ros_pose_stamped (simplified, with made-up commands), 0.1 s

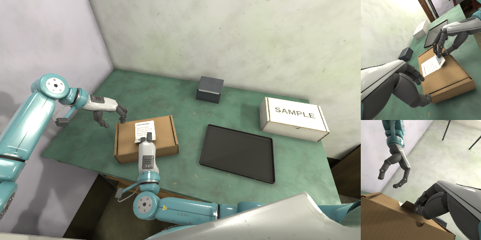R 443 25 96, 85 -2 -53, 51 -28 82, 0, tips 16 41 123, 22 50 125, 4 55 125. L 533 124 128, 0 0 -100, -19 98 0, 40, tips 15 -19 124, 21 -74 125, 5 -74 126. Base. Head -15 52. Camera 111 -19 615, 60 -16 -79, -26 -97 0
right_pose: {position: {x: 0.4433, y: 0.0247, z: 0.0956}, orientation: {x: 0.701, y: 0.523, z: 0.382, w: 0.298}}
right_gripper: {position: 0.0000}
right_thumb: {thumb_x: 0.0156, thumb_y: 0.0410, thumb_z: 0.1235}
right_index: {index_x: 0.0221, index_y: 0.0501, index_z: 0.1251}
right_middle: {middle_x: 0.0044, middle_y: 0.0553, middle_z: 0.1251}
left_pose: {position: {x: 0.5327, y: 0.1242, z: 0.1275}, orientation: {x: -0.097, y: 0.995, z: -0.001, w: 0.002}}
left_gripper: {position: 0.0399}
left_thumb: {thumb_x: 0.0150, thumb_y: -0.0192, thumb_z: 0.1241}
left_index: {index_x: 0.0211, index_y: -0.0742, index_z: 0.1254}
left_middle: {middle_x: 0.0046, middle_y: -0.0739, middle_z: 0.1255}
base: {forward: 0.0000, left: 0.0000, turn_left: 0.000}
head: {pan: -0.260, tilt: 0.907}

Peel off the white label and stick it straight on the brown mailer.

right_pose: {position: {x: 0.4431, y: 0.0251, z: 0.0958}, orientation: {x: 0.702, y: 0.523, z: 0.382, w: 0.298}}
right_thumb: {thumb_x: 0.0191, thumb_y: 0.0512, thumb_z: 0.1197}
right_index: {index_x: 0.0205, index_y: 0.0404, index_z: 0.1213}
right_middle: {middle_x: 0.0044, middle_y: 0.0520, middle_z: 0.1237}
left_pose: {position: {x: 0.5327, y: 0.1243, z: 0.1276}, orientation: {x: -0.097, y: 0.995, z: -0.002, w: 0.002}}
left_gripper: {position: 0.0397}
left_thumb: {thumb_x: 0.0143, thumb_y: -0.0191, thumb_z: 0.1243}
left_index: {index_x: 0.0211, index_y: -0.0739, index_z: 0.1255}
left_middle: {middle_x: 0.0046, middle_y: -0.0739, middle_z: 0.1256}
base: {forward: 0.0000, left: 0.0001, turn_left: 0.000}
